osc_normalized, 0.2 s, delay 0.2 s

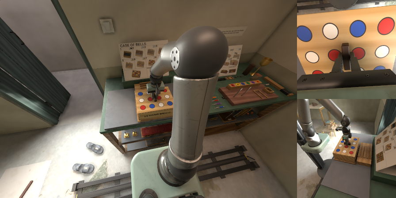R 460 5 151, 0 0 -100, 0 100 0, 18. Camera 8 136 702, 62 -12 -78, -18 -98 0

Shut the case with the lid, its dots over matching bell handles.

[0.000, -0.001, -0.010, -0.004, 0.000, -0.014, 0.21]
